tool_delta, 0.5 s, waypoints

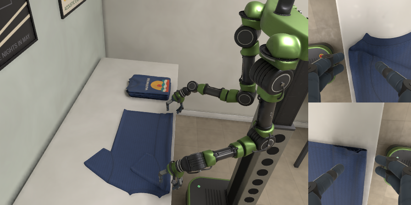R 192 1108 1417, -22 98 2, 97 22 7, 56, tips 0 -37 146, 12 36 147, -12 36 147. L 129 1107 797, -22 97 2, -94 -22 26, 56, tips 0 37 145, 12 -36 147, -12 -36 146. Base. Camera 1175, 3 59 80, 100 -5 0

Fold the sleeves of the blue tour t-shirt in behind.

R506466467496500500501t500500500i500500500m500500500 L506533467504499500501t500500500i500499500m500500500 B501500500
